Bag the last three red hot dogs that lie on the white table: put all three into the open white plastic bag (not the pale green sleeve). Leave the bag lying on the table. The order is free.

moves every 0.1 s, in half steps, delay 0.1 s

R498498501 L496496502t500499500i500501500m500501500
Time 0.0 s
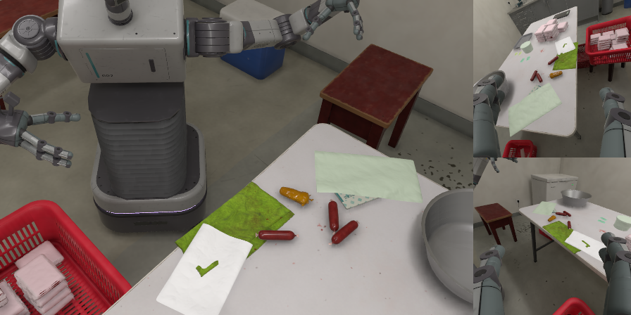C547 R418675419594532512517488402126t500425646i512574647m488574647e313718468 L568663516472544415421540546126t500575645i512426647m488426647e546715603

L490504485501490502500t500494500i500506500m500506500
L478516459503476505500t500488500i500512500m500512500
R497496504 L469524442504466507500t500489500i500512500m500512500
L467526438505464509500t500491500i500511500m500511500
R496496502 L469524437505464509500t500493500i500511500m500511500
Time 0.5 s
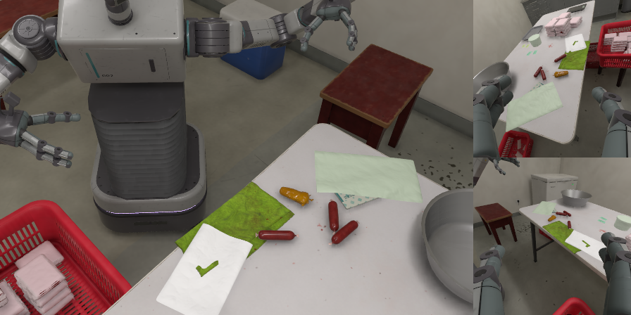C547 R418675419594532512517488402126t500425646i512574647m488574647e313718468 L564668505488546412411534530105t500562646i512440647m488440647e542716607

L470526436505462509500t500494500i500511500m500511500
L469526437504462507500t500494500i500511500m500511500e498468513
L469526437504462507500t500493500i500511500m500511500e508460507
L469524437505464509500t500493500i500511500m500511500e521444498
L469524437505464509500t500492500i500512500m500512500e532430487
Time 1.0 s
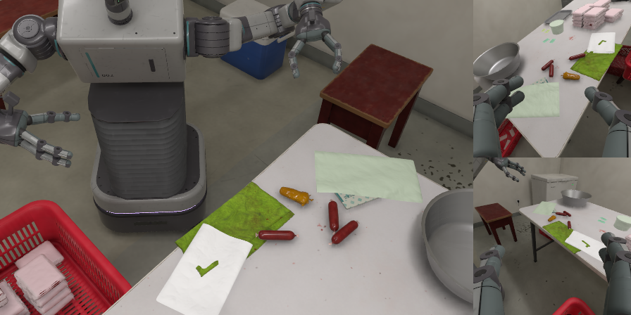C547 R418675419594532512517488402126t500425646i512574647m488574647e313718468 L557675489513549414404527502080t500553646i512455647m488455647e541709610

L468524436505464509500t500491500i500512500m500512500e546420471
L469524437505464509500t500491500i500511500m500511500e558416451
L470526436505462509500t500491500i500505500m500505500e571416425
L470526436505462509500t500491500i500504500m500504500e579428394
L469524435505462509500t500488500e584446361
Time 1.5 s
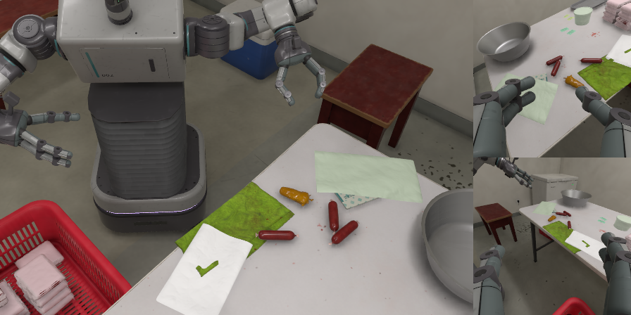C547 R418675419594532512517488402126t500425646i512574647m488574647e313718468 L550683472536556425407521471053t500540646i512469647m488469647e553690601

L469526435505462509500t500497499i500505499m500505499e580468337
L469524435502462508500t500488497i500511497m500511497e566492315
L469524435502462508500t500498500i500501500m500501500
L471524434505462509500t500491498i500504499m500504499
L469524435505462509500t500501501i500495501m500495501
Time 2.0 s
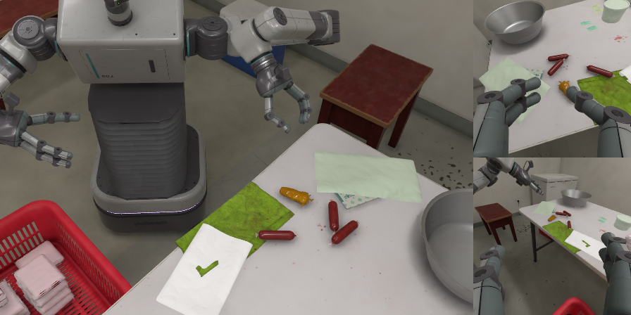C547 R418675419594532512517488402126t500425646i512574647m488574647e313718467 L542691452555563445422515439034t500528645i512476646m488476646e572685549

L471522445504468507500e488516355
L476516459505476504500e484480407
R498496505 L484508470504482503500e485458442
L486510474502484504500e484456454
L484514466502480504500e480454445
